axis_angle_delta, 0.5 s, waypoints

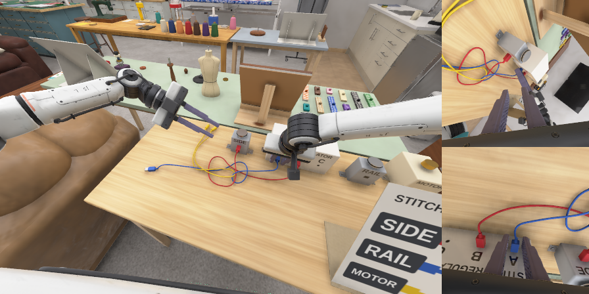R 517 -161 886, 40 -9 -91, 22 98 0, 28. L 520 75 1012, -6 -86 -51, 65 -42 63, 27. Base. Head 6 48. Camera 148 8 1347, 66 7 -74, 11 -99 0

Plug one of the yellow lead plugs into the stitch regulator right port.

right position: -3.3 -0.8 5.7; rotation: 0.07 0.61 0.79 7.9
left position: 0.0 0.0 0.0
base: 0.0 0.0 0.0
